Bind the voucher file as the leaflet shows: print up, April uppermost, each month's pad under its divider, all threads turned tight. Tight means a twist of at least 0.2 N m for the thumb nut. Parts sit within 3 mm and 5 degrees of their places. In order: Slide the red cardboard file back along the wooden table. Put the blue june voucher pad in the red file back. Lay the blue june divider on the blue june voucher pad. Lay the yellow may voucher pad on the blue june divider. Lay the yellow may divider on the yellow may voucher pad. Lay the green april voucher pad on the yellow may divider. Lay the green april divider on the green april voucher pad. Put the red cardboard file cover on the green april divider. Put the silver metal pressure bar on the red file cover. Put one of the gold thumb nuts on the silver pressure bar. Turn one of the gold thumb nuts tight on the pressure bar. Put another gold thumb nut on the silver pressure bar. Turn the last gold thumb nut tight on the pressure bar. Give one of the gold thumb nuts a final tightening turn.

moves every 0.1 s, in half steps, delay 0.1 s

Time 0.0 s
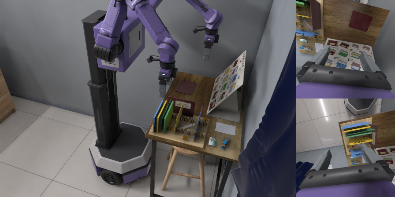C538 R526671494500600500533500595094e478572546 L591666576500600500533500594094e531581627

hold
R500494500 L500494500
R500480500e500482500 L500480500e500482500
R500462500e500464500 L500462500e500464500
R500444500e497448501 L500446500e499448502
R499438502e497444501 L497438501e499442502
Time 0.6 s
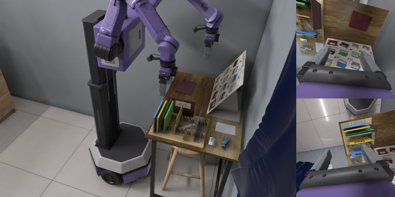C538 R526669493500600500533500595094e477570547 L591665576500600500533500594094e530579627

R500438500e497442501 L500438500e499442502
R500448500e503444499 L500448500e501444498
Re505458498 L500468500e502460496
R500486500
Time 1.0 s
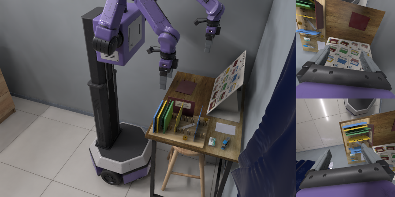C538 R526658494500600500533500595094e477561547 L591654577500600500533500594094e530570627

R500496500
hold
hold
hold
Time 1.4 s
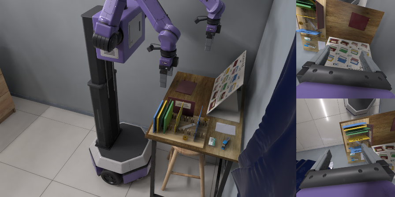C538 R526657493500600500533500595094e478558546 L591652576500600500533500594094e531567627

B500500498
L500498500 B500500492
B500500485
B500500478
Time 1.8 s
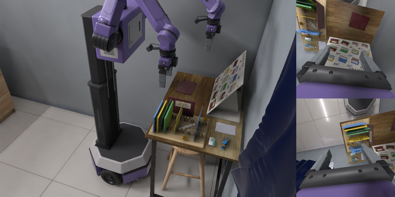C538 R525657493500600500534500594094e477558546 L591652575500600500535500594094e531567626

R496500498 B500500472
L499500497 B500500465
L499500497 B500500459
B500500454
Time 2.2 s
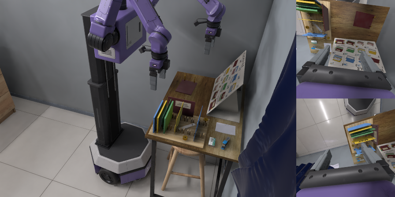C538 R515657487500600500542500591094e473558545 L588652562500600500543500590094e533567620

B500500449
B500500443
R498500499 B500500438
L498498499 B500500434
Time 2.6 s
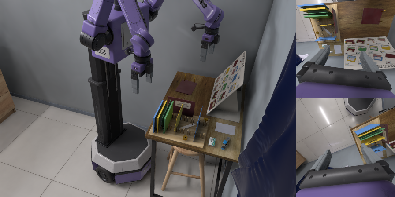C538 R496657479500600500556500583094e465558543 L581652542500600500557500582094e535567608

B500500430
B500500426
L498500499 B500500423
B500500420
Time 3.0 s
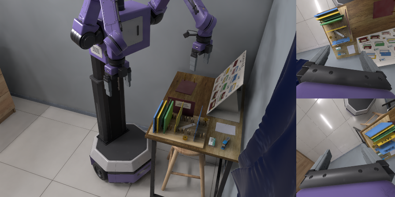C538 R470657473500600500573500569094e453558542 L566652516500600500573500568094e536567591

B500500418
B500500417
R497498501 B500500416
B500500415
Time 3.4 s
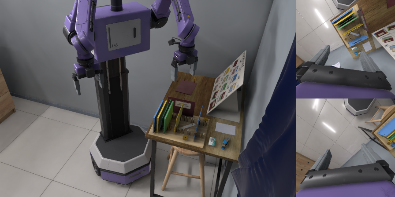C538 R443657473500600500586500551094e439558545 L545652495500600500586500551094e532567572

B500500414
B500500415
B500500416
B500500418
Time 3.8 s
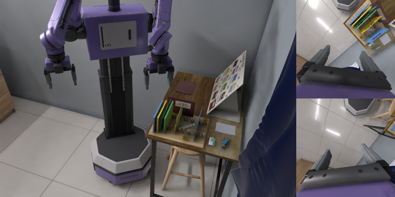C538 R407657482500600500597500525094e426558551 L512652474500600500597500524094e523567554

B500500419
R502500501 B500500422
B500500425
B500500429
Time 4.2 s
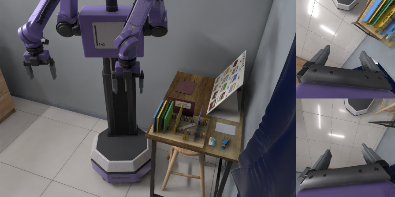C538 R381657497500600500600500501094e416558560 L481652464500600500600500500094e510567539

B500500433
B500500438
B500500442
B500500447
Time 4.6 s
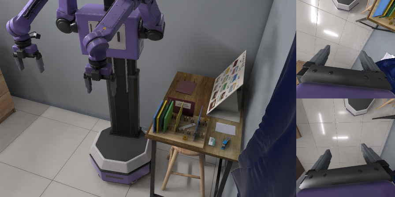C538 R365657512500600500599500483094e409558569 L457652462500600500598500483094e497567529

B500500453
R501500498 B500500459
L503500499 B500500465
B500500471
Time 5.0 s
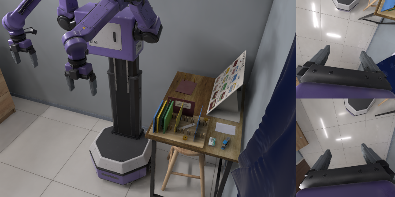C538 R352657528500600500595500468094e405558576 L435652463500600500594500467094e487567524

L504500500 B500500477
B500500483
R503498499 B500500490
B501500497
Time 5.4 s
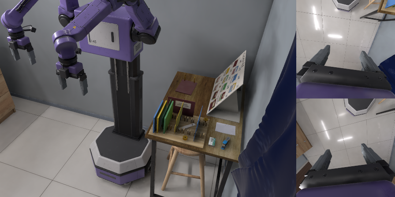C538 R348657534500600500592500462094e404558579 L427652465500600500592500461094e481567522

L503500499 B508500500
R501500498 B518500501
B530500501
B541500501
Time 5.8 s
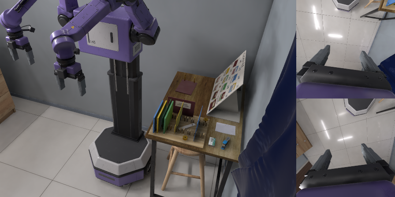C538 R347656531500600500592500462094e403558577 L426651461500600499592500461094e480567519

B550500500
B557500500
B562500500
B565500500
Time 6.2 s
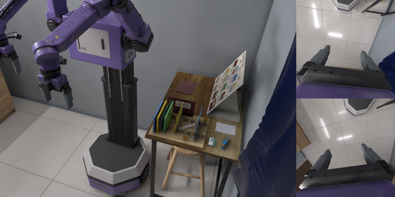C538 R338657509500600500592500462094e395558558 L417652440500600500592500461094e472567500

B566500500
B565500500
B562500500
B557500500
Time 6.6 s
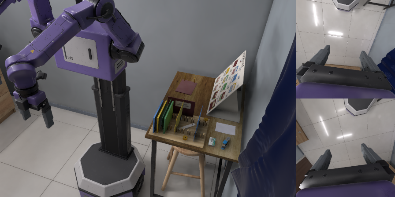C538 R326657483500600500592500462094e384558531 L406652413500600500592500461094e461567474

B549500500
L502496505 B540500500
B529500500
B518500500
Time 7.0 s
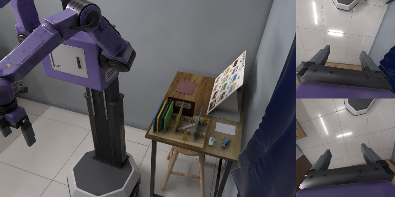C538 R319657465500600501592500462094e375558511 L398653396500600500592500461094e452567454

B507500501
B501500504
B499500510
B500500517
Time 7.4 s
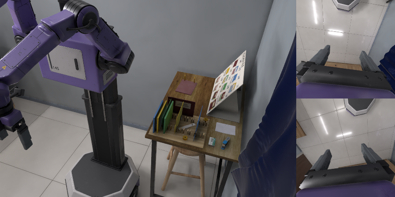C538 R318657461500600500593500462094e373558507 L397652392500600500592500462094e451567450

B500500524
R501502494 L503502495 B500500530
B500500536
B500500542
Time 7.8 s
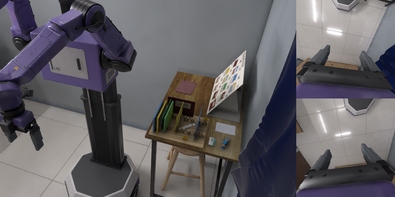C538 R323657452500600500595500470094e375558503 L408652390500600500595500469094e456567451

R504498502 B500500548
L502500501 B500500554
B500500559
B500500563
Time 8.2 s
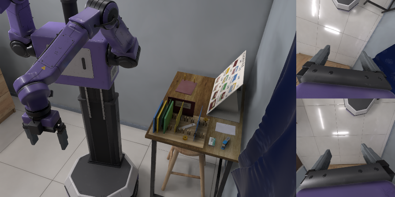C538 R336657438500600500599500484094e378558496 L429652389500600500599500484094e466567456

R501500498 B500500567
B500500572
L502498501 B500500575
B500500578
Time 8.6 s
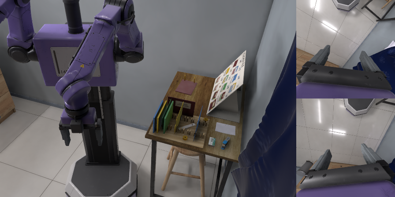C538 R356657421500600500600500505094e385558487 L457652393500600500600500504094e479567466

L502500501 B500500580
B500500583
R502498501 B500500584
B500500585
